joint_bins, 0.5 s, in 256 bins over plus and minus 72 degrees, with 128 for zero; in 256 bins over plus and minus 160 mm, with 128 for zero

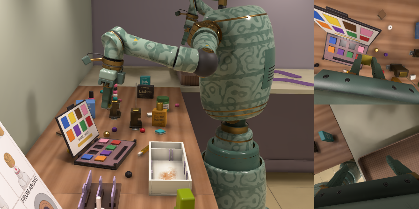R joints 84 68 -46 133 142 -131 90, 408 -280 239, 25 9 -96, 34 -94 0, 110. L joints 122 121 -95 96 121 -115 33, 241 681 142, 16 5 -99, 34 -94 1, 28. Torso joints 255. Base. Camera -485 1662 499, 46 -84 -28, -88 -48 2

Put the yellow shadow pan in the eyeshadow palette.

128 128 128 128 128 128 128 255 142 116 120 78 120 132 81 53 128 128 128 128
